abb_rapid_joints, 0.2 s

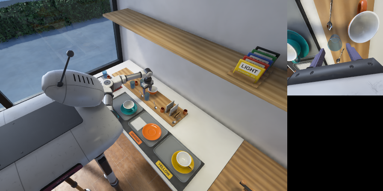R joints -65 94 92 80 85 89 74, 781 247 129, -1 0 -100, 100 0 -1, 68. Torso joints 634. Base. Camera 88 -490 1123, 46 52 -72, 76 -65 1
MoveAbsJ [-64.5,94.3,92.4,80.2,85.5,88.8,74.5], vmax, fine, tool0;
g_MoveTo 68.0;
Set_torso [633.6];
Set_base [0.0,0.0,0.0];

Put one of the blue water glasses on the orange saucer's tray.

MoveAbsJ [-64.6,92.7,93.8,80.2,86.8,87.1,74.5], vmax, fine, tool0;
Set_base [0.0,0.2,0.0];
